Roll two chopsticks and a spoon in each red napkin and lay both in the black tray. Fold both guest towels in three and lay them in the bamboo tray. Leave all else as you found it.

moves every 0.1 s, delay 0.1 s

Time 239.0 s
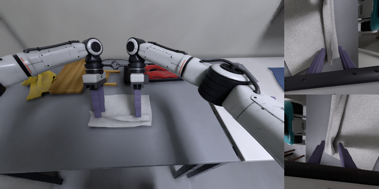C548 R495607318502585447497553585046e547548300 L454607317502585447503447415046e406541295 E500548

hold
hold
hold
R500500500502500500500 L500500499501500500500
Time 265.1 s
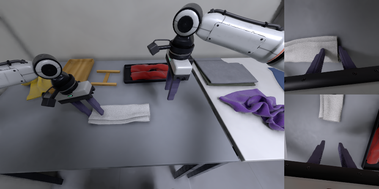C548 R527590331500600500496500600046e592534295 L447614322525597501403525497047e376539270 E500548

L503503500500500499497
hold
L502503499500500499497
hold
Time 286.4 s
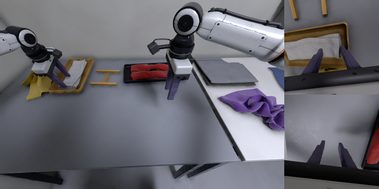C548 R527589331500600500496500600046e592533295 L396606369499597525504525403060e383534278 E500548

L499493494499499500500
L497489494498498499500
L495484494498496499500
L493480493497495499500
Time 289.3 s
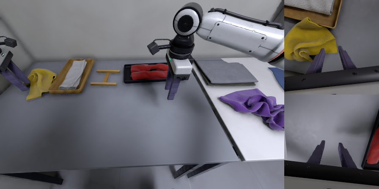C548 R527590331500600500496500600046e592533295 L357600352500600502541502409046e386533281 E500548

L494505499
hold
hold
hold
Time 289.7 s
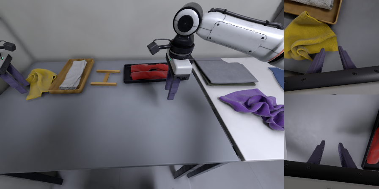C548 R527590331500600500496500600046e592533295 L354602351500600502541502409046e387534282 E500548

L500500500
hold
L500501500
L500502500
L500504500
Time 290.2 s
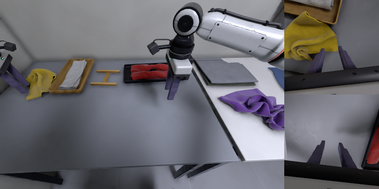C548 R527590331500600500496500600046e592533295 L354603351499600502541502409046e387534282 E500548

L500508501
L500512501
L500515501
L499517501
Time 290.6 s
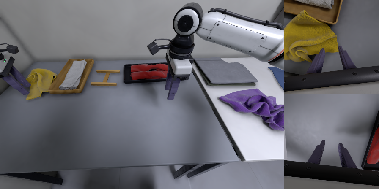C548 R527590331500600500496500600046e592533295 L354607352500600502541502409046e388537283 E500548

L499515501
L500513500
L500510500
L499508500
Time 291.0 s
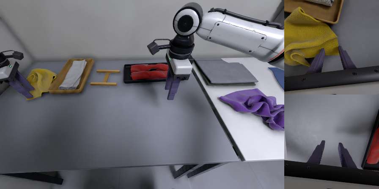C548 R527590331500600500496500600046e592533295 L354613352500600502541502409046e390540285 E500548

L500506501
L500504500
L500503500
L500503500
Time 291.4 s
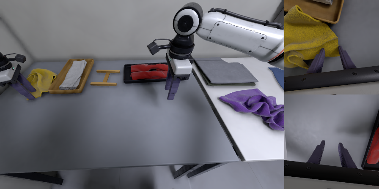C548 R527590331500600500496500600046e592533295 L354615352499600502541502409046e391541285 E500548

L500503500
hold
hold
L499503500501500501500
L500503500502500501497
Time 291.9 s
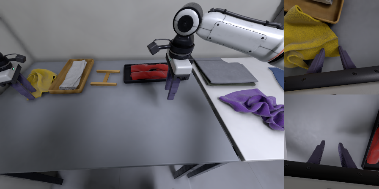C548 R527590331500600500496500600046e592533295 L354615352499600502541502409046e391541286 E500548

L500503500502500501500e486495489
hold
hold
L499504500500500500497
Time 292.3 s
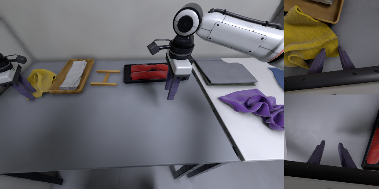C548 R527590331500600500496500600046e592533295 L354616352498600504541504409043e386540281 E500548

hold
L499503500500500500497
hold
L499503500500500500497
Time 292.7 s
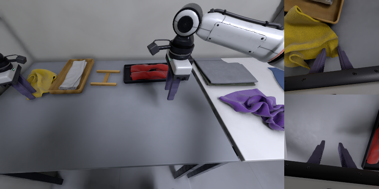C548 R527590331500600500496500600046e592533295 L354616352498600504541504409038e386540282 E500548

hold
hold
L500503500500500500497
hold
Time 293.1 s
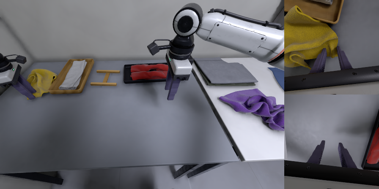C548 R527590331500600500496500600046e592533295 L354616352498600504541504409032e386540282 E500548

L499503500500500500497
hold
L499503500500500500497
hold
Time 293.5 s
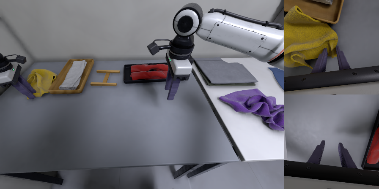C548 R527590331500600500496500600046e592533295 L354616352498600504541504409029e386540282 E500548

hold
L500503500500500500497
hold
L499503500500500500497
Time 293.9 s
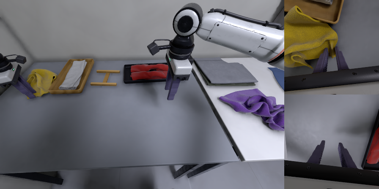C548 R527590331500600500496500600046e592533295 L354616352498600504541504409023e386540282 E500548

hold
L500503499500500500497
hold
hold
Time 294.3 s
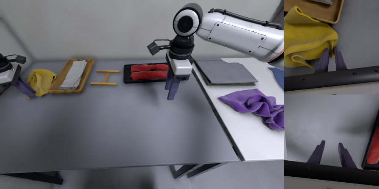C548 R527590331500600500496500600046e592533295 L354616352498600504541505409018e386540281 E500548

hold
L499503500500500500497
hold
L500503500500500500497
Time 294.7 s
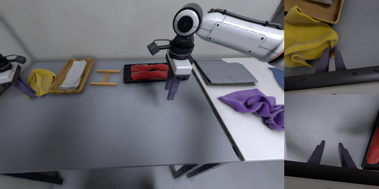C548 R527590331500600500496500600046e592533295 L354616352498600504541505409016e386540281 E500548

hold
L500503500500500500497
hold
L500503500499500500497
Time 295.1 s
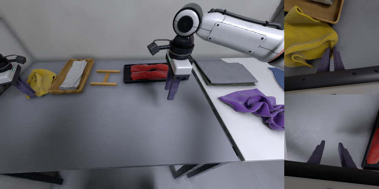C548 R527590331500600500496500600046e592533295 L354616352498600505541505409011e385540281 E500548

hold
L500503499500500500497
hold
hold
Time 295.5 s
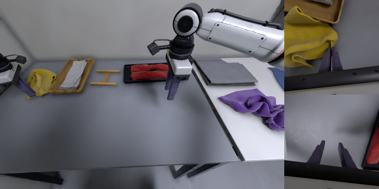C548 R527590331500600500496500600046e592533295 L354616352498600505541505409005e385540281 E500548

hold
hold
L500503499499500500507
hold
hold
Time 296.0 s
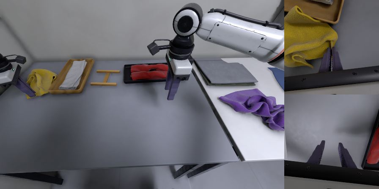C548 R527590331500600500496500600046e592533295 L354616352498600505541505409005e386540281 E500548

L500503499500500500500
hold
hold
L500501499
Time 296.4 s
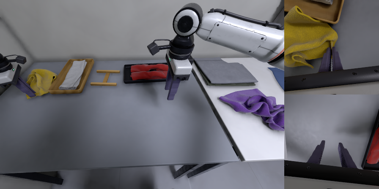C548 R527590331500600500496500600046e592533295 L354616352498600505541505409005e385540281 E500548

L500499498
L501495496
L501490494
L502484491500501500500
